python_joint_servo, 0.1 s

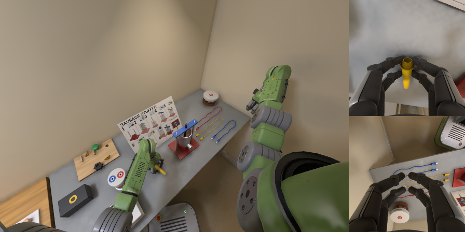R joints 42 57 28 20 132 132 -19, 540 -612 279, 0 0 -100, -32 95 0, 6, tips 18 -11 146, 18 11 147, -18 11 146, -18 -11 146. L joints -21 -31 68 53 149 113 -62, 388 51 18, -8 -8 -99, 69 -72 0, 16, tips 19 17 146, 18 -15 146, -18 -17 146, -18 18 146. Torso joints 836. Base. Camera 111 -17 821, 65 -12 -75, -18 -98 0
right.servo_j([0.736, 0.995, 0.482, 0.349, 2.305, 2.302, -0.333])
right.gripper.move(0.006)
right.move_thumb(0.018, -0.011, 0.146)
right.move_index(0.018, 0.011, 0.147)
right.move_middle(-0.018, 0.011, 0.146)
right.move_ring(-0.018, -0.011, 0.146)
left.servo_j([-0.367, -0.535, 1.187, 0.917, 2.593, 1.979, -1.090])
left.gripper.move(0.016)
left.move_thumb(0.019, 0.017, 0.146)
left.move_index(0.018, -0.015, 0.146)
left.move_middle(-0.018, -0.017, 0.146)
left.move_ring(-0.018, 0.018, 0.146)
torso.move(0.836)
base.move(0.000, 0.000, 0.000)

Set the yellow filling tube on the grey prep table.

right.move_middle(-0.018, 0.011, 0.147)
left.servo_j([-0.366, -0.543, 1.202, 0.922, 2.584, 1.997, -1.099])
left.gripper.move(0.022)
left.move_thumb(0.019, 0.021, 0.146)
left.move_index(0.018, -0.020, 0.146)
left.move_middle(-0.018, -0.021, 0.146)
left.move_ring(-0.018, 0.022, 0.146)
